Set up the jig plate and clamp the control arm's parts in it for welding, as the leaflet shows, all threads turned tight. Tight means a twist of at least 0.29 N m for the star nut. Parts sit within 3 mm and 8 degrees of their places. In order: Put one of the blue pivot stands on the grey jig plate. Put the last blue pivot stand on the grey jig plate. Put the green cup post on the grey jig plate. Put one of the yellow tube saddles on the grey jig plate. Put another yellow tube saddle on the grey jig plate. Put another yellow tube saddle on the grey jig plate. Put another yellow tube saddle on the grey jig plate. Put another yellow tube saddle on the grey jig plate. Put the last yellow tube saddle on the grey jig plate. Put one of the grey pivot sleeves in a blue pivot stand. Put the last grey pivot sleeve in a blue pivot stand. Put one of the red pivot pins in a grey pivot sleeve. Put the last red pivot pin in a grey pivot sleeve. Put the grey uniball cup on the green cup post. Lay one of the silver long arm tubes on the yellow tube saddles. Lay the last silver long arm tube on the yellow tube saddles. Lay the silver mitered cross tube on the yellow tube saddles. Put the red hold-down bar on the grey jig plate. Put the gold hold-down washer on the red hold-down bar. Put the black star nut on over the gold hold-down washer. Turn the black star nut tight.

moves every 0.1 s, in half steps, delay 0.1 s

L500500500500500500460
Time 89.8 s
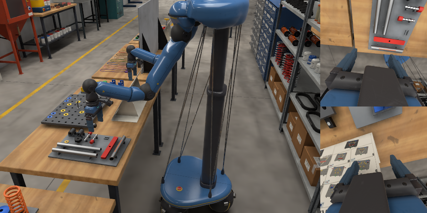C529 R446715770500600500529500596094e518668737 L412697561500600500529500596094e481663593

R500488500 L499508509500500500460
R500468500 L498522522500500500460
R500452507 L495542544
R503442518500500500473 L491562562500500500467
R507448544502500501500 L491574574
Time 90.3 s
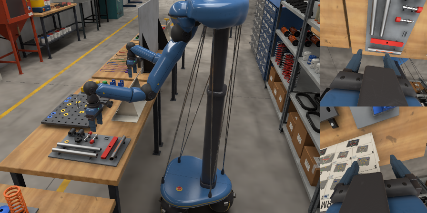C529 R446707771500600500529500596087e517667738 L411704568500600500529500596058e482665596

R511464576 L493576575
R518478595504500500500 L492568569
R530488599506500501500 L491560562
R548490589506500501500 L496546546
R567490572508500502500 L498526527
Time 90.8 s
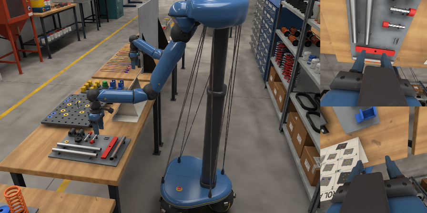C529 R452700793499600503529497596067e516663747 L409723587501600500529500596047e486668604

R584490554510500503500 L500510512
R596492538508500502500 L501502503
R600492524508500502500
R600492515510500503500
R602492509510500503500 L500500500
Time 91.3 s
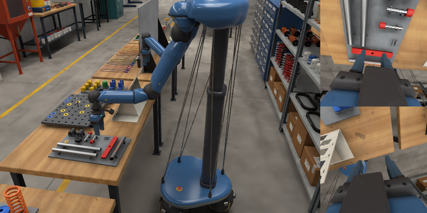C529 R476697805495599511529491595067e529669747 L408725589500600500529500596047e486669606

R602494505510500503500
R602494497510500503500
R602494493508502502500
R601494490508502502500
R600494487506500501500
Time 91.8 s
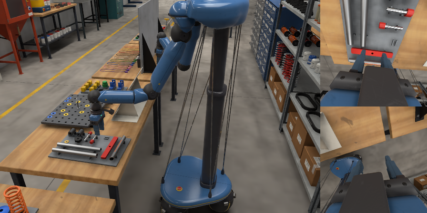C529 R504695805491598520530484594067e547677737 L408726589500600500529500596047e486669606

R593496485504500500500
R580496487503500499500
R556498491503500499500
R534498494
R517500499
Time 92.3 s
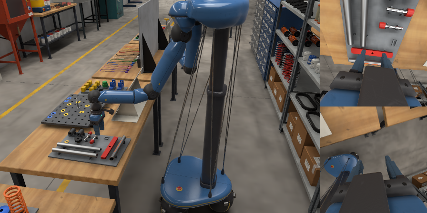C529 R525694801490597523530481593067e557679726 L409725589500600500529500596047e486669606

hold
R500500500
hold
hold
B500501498
B501502493
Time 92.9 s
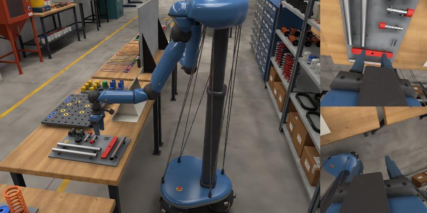C529 R527694801491597523530480593067e557680725 L408726589500600500529500596047e486669606

B502504486
B503506479
B504509472
B505511465
B506512459
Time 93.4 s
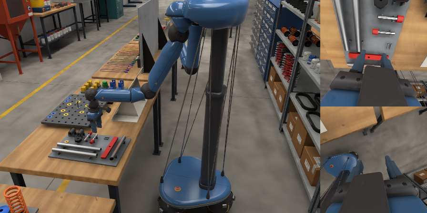C529 R534694801492597524536481591067e559680723 L402725597500600500535500594047e481669609

B507513453
B508515447
B509518441
R500500500 B509519437
B510519433
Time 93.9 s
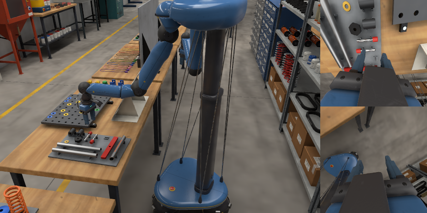C529 R554694798497597525552481583067e565680716 L387725622500600500552500585047e466669619

B511520429
B512522425
B512523422
B512523420
B512523419
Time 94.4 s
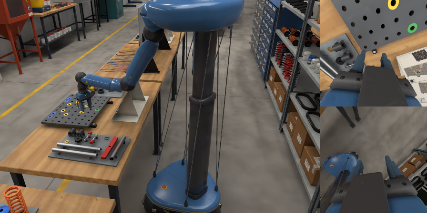C529 R583694787504597525573481565067e570680705 L373725664500600500574500568047e449669639

B513524418
B513524417
B513524417
B513524418
B512523420
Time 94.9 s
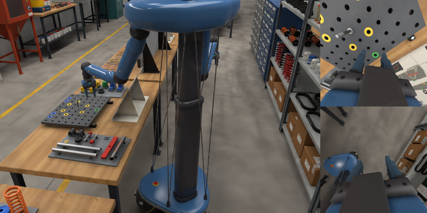C529 R610694765511597523590480539067e572680691 L372726714500600500591500541047e436669666

B512522422
B512522425
B511521428
B510520432
B509519436
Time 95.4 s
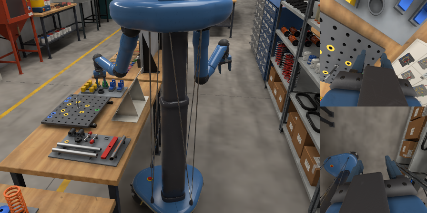C529 R627694738517597518597480511067e570680678 L385726758500600500599500513047e433669694

B509517441
B508515446
B507514452
B506513457
B505511464
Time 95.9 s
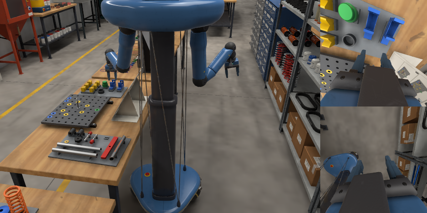C529 R635694715521597514597480489067e566680669 L403726788500600500600500491047e436669715

B504509471
B503507478
B502504484
B501502491
hold
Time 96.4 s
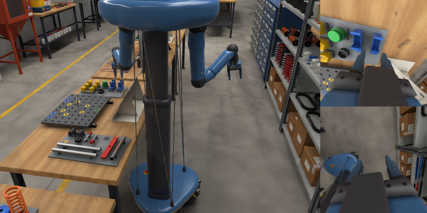C529 R637694703522597512596480479067e564680665 L414726801500600500598500480047e439669724

hold
hold
hold
L502518501
L503534502
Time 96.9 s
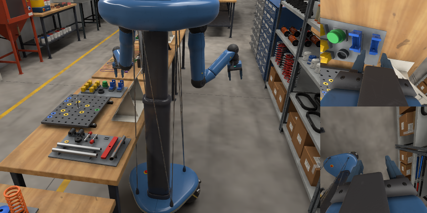C529 R637694703522597512596480479067e563680665 L415726801500600500598500480047e439669725

L505534503
L503524502
L503512499
hold
hold
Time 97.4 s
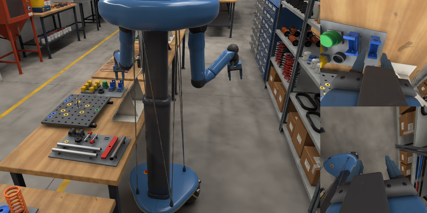C529 R637694703522597512596480479067e563680665 L416733801500600500598500480047e439669725

L498500499
hold
L500500500
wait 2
L500518500
L500540500
L501556503
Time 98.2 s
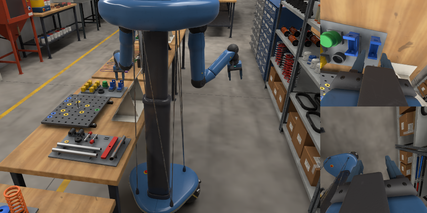C529 R637694703522597512596480479067e563680665 L416734801500600500598500480047e439669725

L501560503
L500548500
L500528500502502501500
L500512500
hold
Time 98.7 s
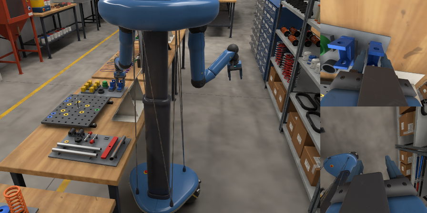C529 R637694703522597512596480479067e563680665 L416748802500600500598500479047e438667728

hold
L500498500500500500472
hold
hold
hold
hold
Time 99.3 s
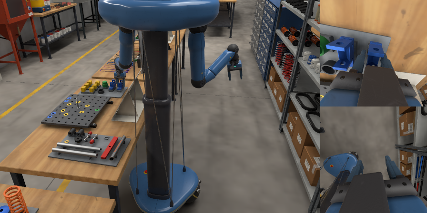C529 R637694703522597512596480479067e563680665 L416748802500600500598500479046e438667728

hold
hold
hold
L500478500
L498454496
L481434484
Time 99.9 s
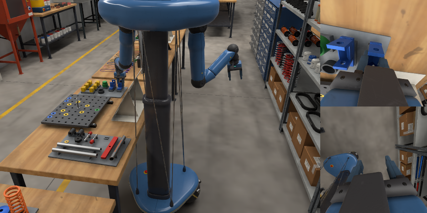C529 R637694703522597511596480479067e563680665 L416746802500600500598500479032e438667728

L463426469
L443438450
L427456436
L415470431
L411474434
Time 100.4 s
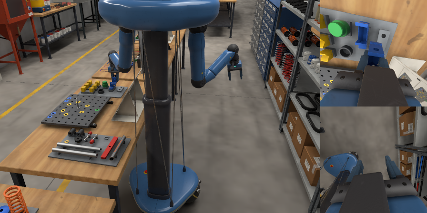C529 R637694703522597512596480479067e563680665 L404730792500600501598500479032e436672718

L409476437
L407476441
L406476442
L403474445
L402474449
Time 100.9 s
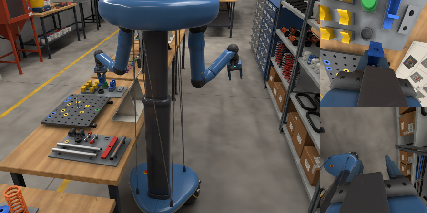C529 R637694703522597512596480479067e563680665 L379724774500600500598500479032e429672712

L401476451
L399476454500498500500
L400476457
L399474459
L398474461
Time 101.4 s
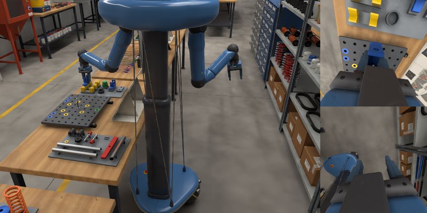C529 R637694703522597512596480479067e563680665 L351718761501600500598499480032e414667712

L397476462
L398476465
L408476471
L421480476
L446486485
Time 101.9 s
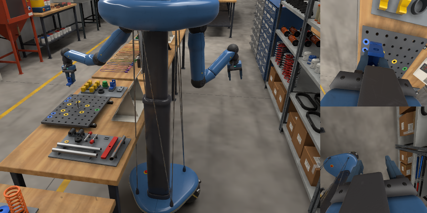C529 R637694703522597512596480479067e563680665 L324712751501600500598499480032e394653714

L470490492
L489494498
hold
L502498501
hold
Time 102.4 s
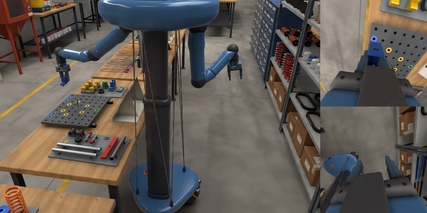C529 R637694703522597512596480479067e563680665 L316710749500600500598500480032e388646714

hold
R500508500e500508500 L500504500e500508500
R500522500e500522500 L500518500e500522500
R501534498e500536500 L501532498e500536500
R501544498e498542499 L500544500e500542500
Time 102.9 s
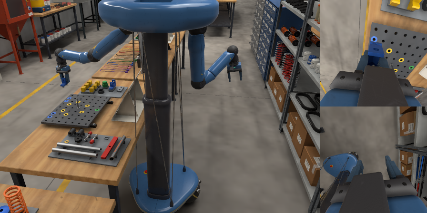C529 R637697703522597512596480479067e563682665 L316713749500600500598500480032e387648714

R500554500e495544497 L502552501e500542500
R500550500e497542498 L500546500e500542500
R500544500e498542499 L500542500e500542500
R501538498e502540501 L500536500e500542500
R501540498e500540500 L501538498e500542500
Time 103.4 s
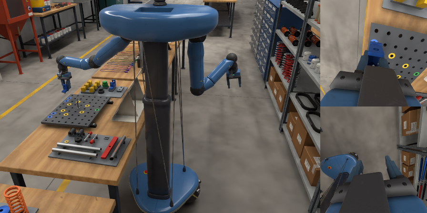C529 R637711703522597512596480479067e562693665 L316727749500600500598500480032e387659714

R502540501e500540500 L501538498e500540500
R500540500e500540500 L500538500e500540500
R500538500e502540501 L500536500e500540500
R500532500e503540502 L500530500e502542501
R501520498e507532504 L500518500e502536501
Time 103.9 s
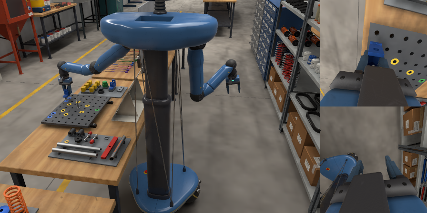C529 R637722703522597511596480479067e563705665 L316738749500600500598500480032e387671714

hold
hold
hold
R500502500
hold
L500500500
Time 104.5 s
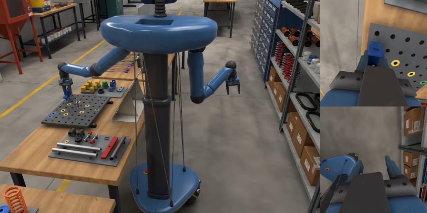C529 R637723703522597512596480479067e563709665 L316739749500600500598500480032e387675714

L503504499
L503508499
L503510499
L500508500
L500508500
